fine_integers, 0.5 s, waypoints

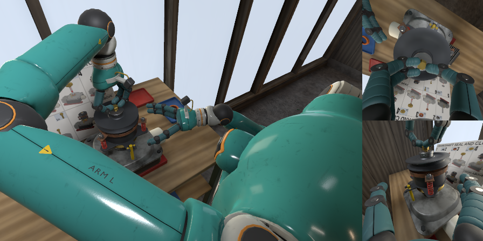R 424 38 228, 63 77 -10, 76 -64 -10, 126, tips 0 -82 142, 12 80 143, -12 80 143. L 502 105 285, -1 0 -100, -18 98 0, 9, tips 0 14 129, 12 -12 131, -12 -12 130. Base. Camera 72 326 708, 44 -55 -71, -74 -67 7
42362,3773,22783,-18065,-7457,-15570,12610,0,-8195,14183,1151,8047,14272,-1151,8047,14272,50221,10505,28513,2889,-31222,62,880,0,1400,12882,1152,-1223,13104,-1151,-1158,13020,0,0,0

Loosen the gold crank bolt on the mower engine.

42302,3773,22794,-18065,-7461,-15574,12610,0,-8122,14183,1152,8009,14307,-1151,8009,14307,49908,10500,28409,-12999,-28461,108,2650,0,2235,12906,1151,-2103,13106,-1152,-2310,13029,-7,-1,0
